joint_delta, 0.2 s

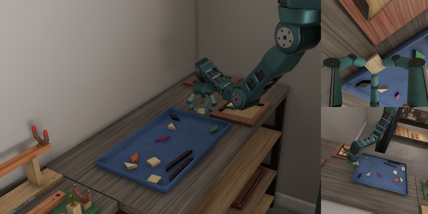R joints 24 31 77 -21 -80 -138, 534 -231 43, 2 10 -99, -40 91 9, 42, tips 0 -31 137, 25 14 136, -25 15 137. Torso joints 724. Base. Camera -191 1090 791, 53 -73 -43, -82 -57 -5

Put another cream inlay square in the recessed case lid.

R566485520513532431485t500503499i496498499m504498498 B500500500
